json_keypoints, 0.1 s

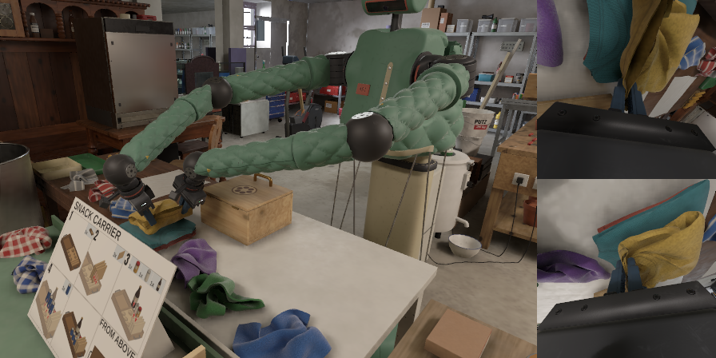R 960 -210 96, -39 -12 -91, 1 -99 12, 7. L 842 -225 98, 3 -51 -86, 18 -84 51, 7. Camera 1325 798 616, -60 -72 -35, -77 63 2
{"right": {"points": [1006.1, -196.3, 206.2, 959.4, -197.0, 94.8, 959.6, -223.6, 98.1]}, "left": {"points": [838.3, -163.8, 200.9, 844.3, -236.8, 104.9, 839.4, -213.9, 91.0]}}

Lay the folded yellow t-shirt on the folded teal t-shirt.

{"right": {"points": [1005.0, -184.3, 187.4, 956.9, -186.7, 76.7, 957.6, -213.8, 80.3]}, "left": {"points": [837.9, -154.5, 185.1, 842.4, -226.9, 88.6, 837.6, -204.0, 74.9]}}
